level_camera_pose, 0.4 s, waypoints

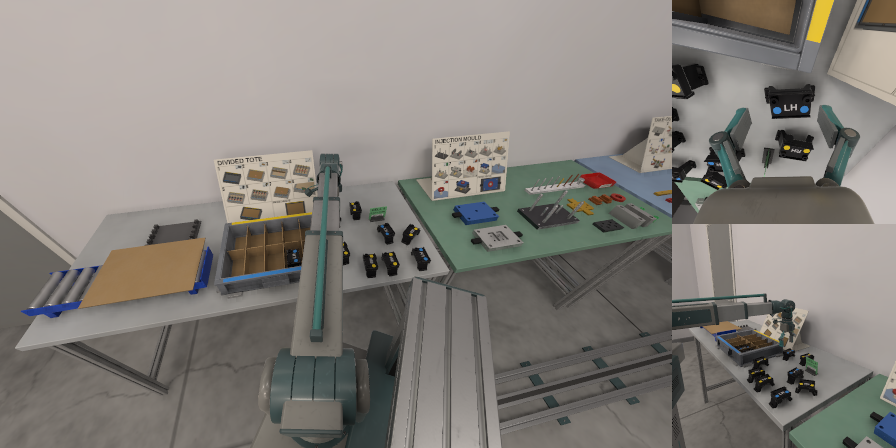R -23 705 805, 0 100 0, -42 0 91, 84. Base. Camera 799, 0 70 71, 100 0 0
R494676451500600500458500591084 B500500500

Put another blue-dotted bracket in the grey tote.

R497676455500600500456500590084
